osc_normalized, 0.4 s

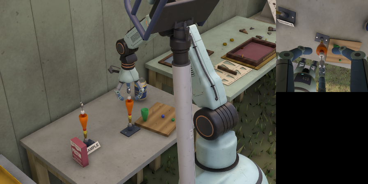R 473 -14 202, 0 0 -100, -13 -99 0, 60, tips 0 -38 141, 33 19 141, -34 19 141. Base. Camera -665 917 1119, 65 -56 -52, -66 -75 -2

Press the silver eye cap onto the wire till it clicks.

[0.002, 0.000, -0.114, 0.000, 0.000, 0.000, 0.12, 0.000, 0.000, 0.000, 0.000, 0.000, 0.000, 0.000, 0.000, 0.000, 0.000, 0.000, 0.000]
